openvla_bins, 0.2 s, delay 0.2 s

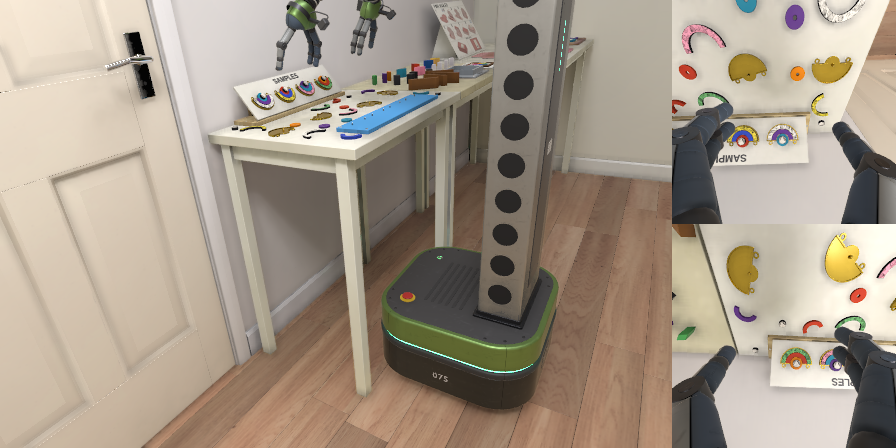R 93 -584 1463, -15 81 56, -43 46 -78, 109, tips 0 -64 146, 12 62 147, -12 62 147. L -105 -437 1201, -15 81 56, -66 34 -67, 110, tips 0 64 146, 12 -63 147, -12 -63 147. Base. Camera 1087, -9 -90 -44

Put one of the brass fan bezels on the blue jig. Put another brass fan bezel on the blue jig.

130 127 126 128 128 128 221 128 128 128 128 128 128 128 128 128 130 128 126 128 128 128 223 128 128 128 128 128 128 128 128 128 139 130 128
